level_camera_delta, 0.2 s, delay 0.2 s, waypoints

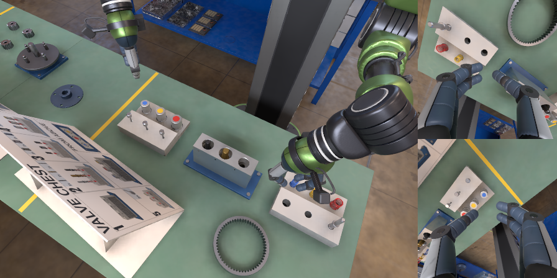R -173 455 502, -1 100 3, -35 -3 94, 32, tips 0 -25 145, 12 24 147, -12 24 147. L 199 503 214, 6 100 1, -100 6 0, 17, tips 0 17 145, 12 -16 147, -12 -16 147. Base. Camera 1490, 3 84 53, 100 -4 0

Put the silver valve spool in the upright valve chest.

R500500500500500500501t500500500i500500500m500500500 L590520440501500501500t500500500i500501500m500500500 B500500500
